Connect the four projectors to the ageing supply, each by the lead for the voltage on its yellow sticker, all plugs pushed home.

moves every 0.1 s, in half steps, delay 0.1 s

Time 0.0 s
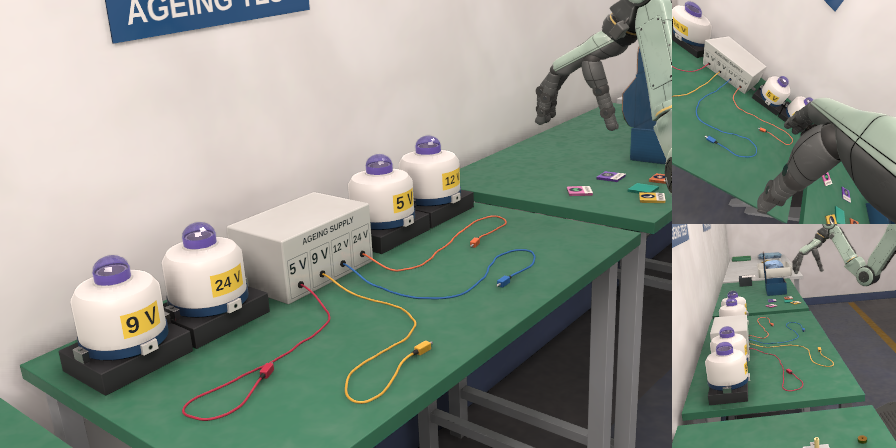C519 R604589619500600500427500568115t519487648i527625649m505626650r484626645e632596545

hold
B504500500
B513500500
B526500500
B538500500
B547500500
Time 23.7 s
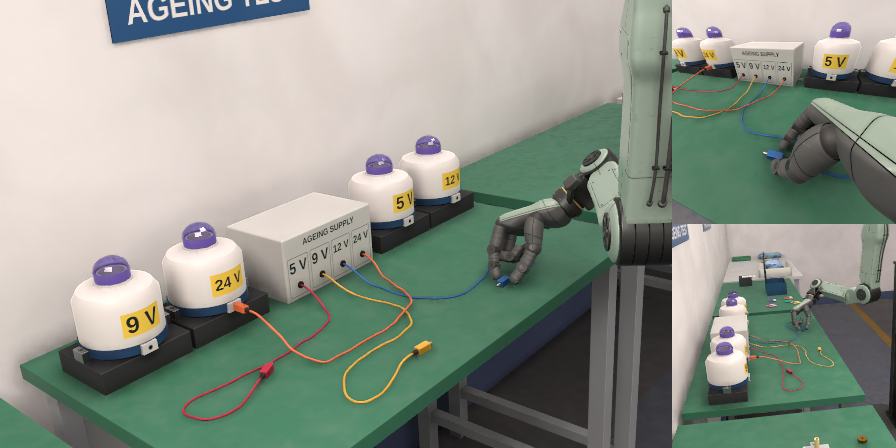C519 R568658605462581455424500565008t520537649i521574651m507553589r487548579e603611529

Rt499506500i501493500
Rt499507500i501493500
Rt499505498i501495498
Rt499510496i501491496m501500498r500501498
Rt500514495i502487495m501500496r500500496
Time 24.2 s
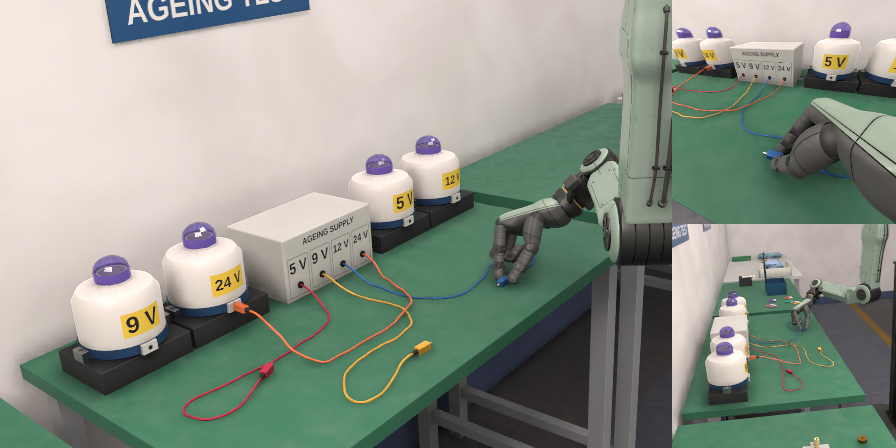C519 R568658605462581455424500565002t521539650i522568652m507553589r487548579e603611529

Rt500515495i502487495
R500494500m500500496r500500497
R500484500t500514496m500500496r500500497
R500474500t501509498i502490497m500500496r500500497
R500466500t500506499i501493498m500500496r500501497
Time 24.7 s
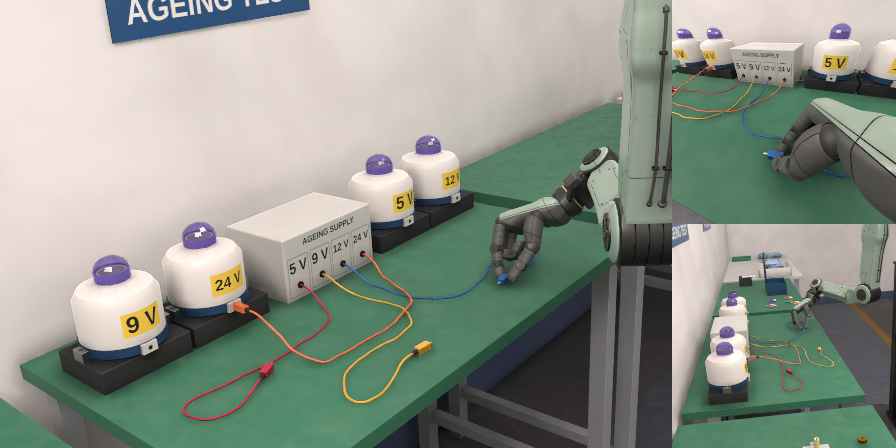C519 R568657605462581455424500565000t520541649i522568650m508553583r487548574e603612529

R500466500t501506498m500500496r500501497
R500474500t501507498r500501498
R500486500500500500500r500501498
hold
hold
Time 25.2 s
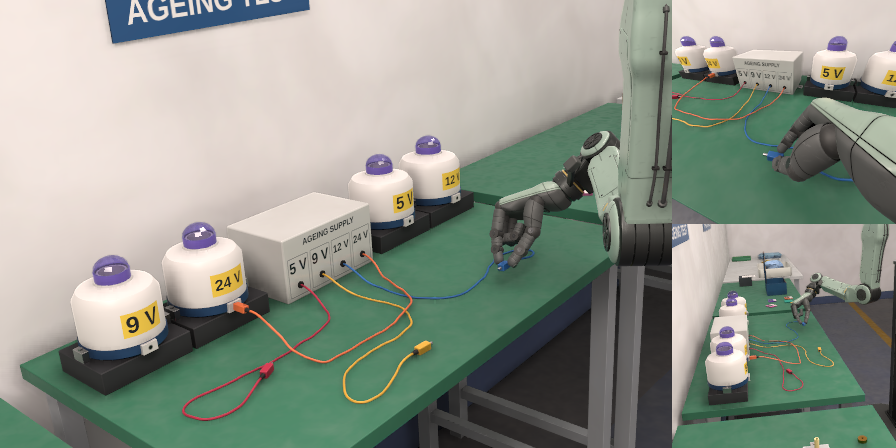C519 R568649605462581456424500565001t520540649i522568651m508553578r487550570e603612529

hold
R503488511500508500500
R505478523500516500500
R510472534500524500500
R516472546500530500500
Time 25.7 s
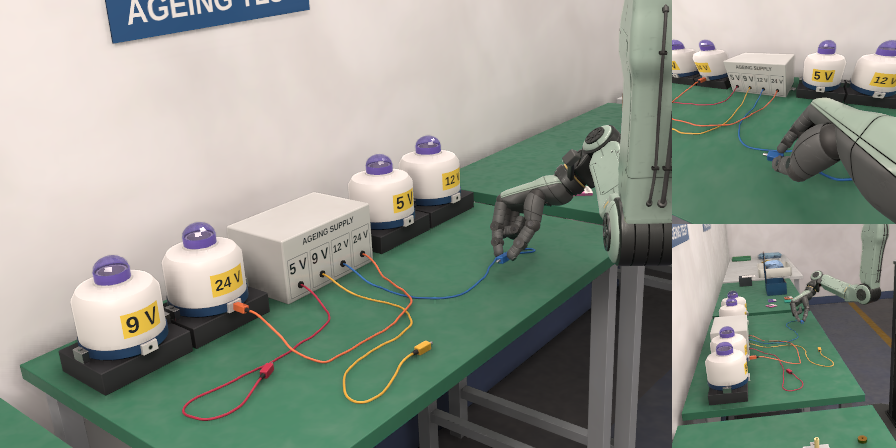C519 R569646608458581459430500571001t520540649i522568651m508553578r487550569e603612529

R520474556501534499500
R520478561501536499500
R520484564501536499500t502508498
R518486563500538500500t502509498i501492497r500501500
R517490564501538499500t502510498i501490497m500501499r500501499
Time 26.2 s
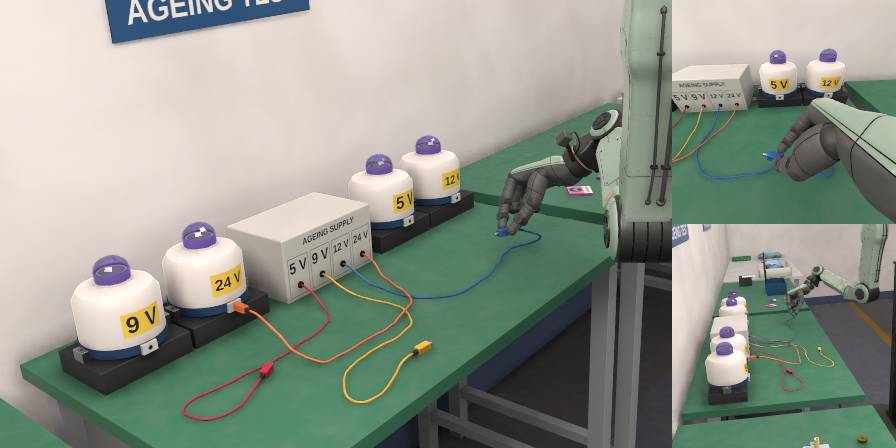C519 R574640625448581475457500590001t520540649i522568651m508553578r487550569e604611531

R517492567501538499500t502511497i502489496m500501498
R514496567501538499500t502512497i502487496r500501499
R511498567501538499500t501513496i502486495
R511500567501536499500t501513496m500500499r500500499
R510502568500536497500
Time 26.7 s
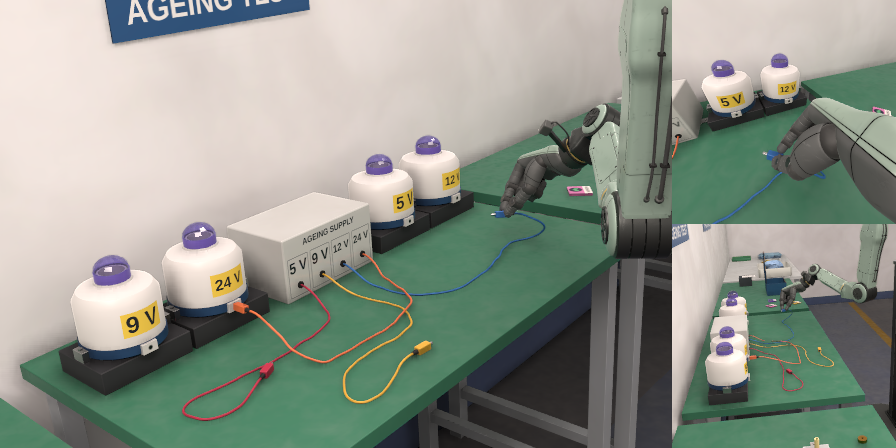C519 R577638645443582495492501600000t521542649i522567651m508554576r487552568e604611534

R505506567500538497500
R503508567501538499500
R498510568501538499500
R493512568500538497500
R488516566500538497500
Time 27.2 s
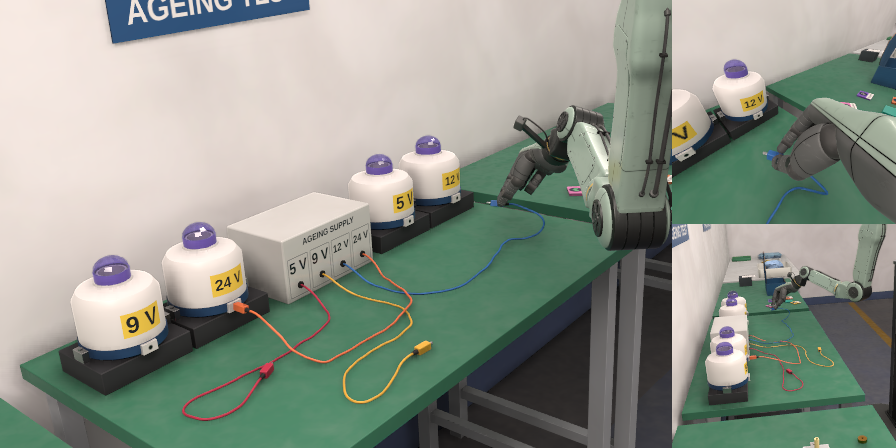C519 R579640665445582514527501596000t521542649i522567651m508554576r487551567e603610541

R484516565502538496500
R477518563500538497500
R470520559501538499500
R466518551501534499500
R465514542500528497500
